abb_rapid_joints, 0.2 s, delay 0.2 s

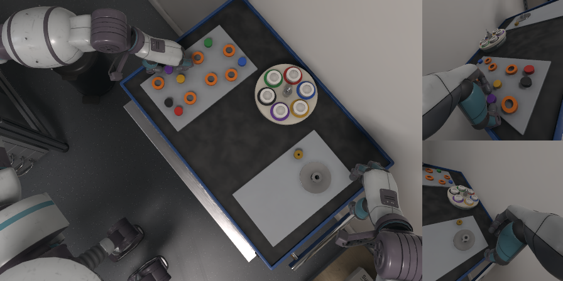R joints 144 57 -92 102 97 -65 12, 770 -225 155, 1 0 -100, 82 57 1, 46, tips 21 25 153, 34 92 155, 9 91 155. L joints 93 80 -49 121 88 -65 5, 635 352 9, 0 0 -100, -83 56 0, 19, tips 24 -30 133, 25 -87 136, 8 -54 93. Torso joints 332. Base. Camera 486 -25 1042, 10 13 -99, 77 -63 0
T_ROB_R: MoveAbsJ [143.8,57.2,-92.1,101.8,96.6,-65.3,11.7], vmax, fine, tool0;
T_ROB_R: g_MoveTo 46.5;
T_ROB_R: Set_thumb [21.0,24.5,152.7];
T_ROB_R: Set_index [33.9,91.6,155.1];
T_ROB_R: Set_middle [9.3,91.2,154.7];
T_ROB_L: MoveAbsJ [93.0,80.5,-49.2,121.1,87.9,-64.6,5.5], vmax, fine, tool0;
T_ROB_L: g_MoveTo 19.5;
T_ROB_L: Set_thumb [24.1,-30.5,133.3];
T_ROB_L: Set_index [25.0,-86.5,135.9];
T_ROB_L: Set_middle [8.4,-54.2,92.7];
Set_torso [332.1];
Set_base [0.0,0.0,0.0];

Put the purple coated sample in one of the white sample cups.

T_ROB_R: g_MoveTo 46.9;
T_ROB_R: Set_thumb [21.2,24.3,152.7];
T_ROB_R: Set_index [33.9,91.8,155.0];
T_ROB_L: g_MoveTo 2.9;
T_ROB_L: Set_thumb [24.1,-42.3,133.3];
T_ROB_L: Set_index [27.3,-73.5,135.0];
T_ROB_L: Set_middle [8.4,-54.2,92.9];
Set_base [0.1,0.1,0.0];
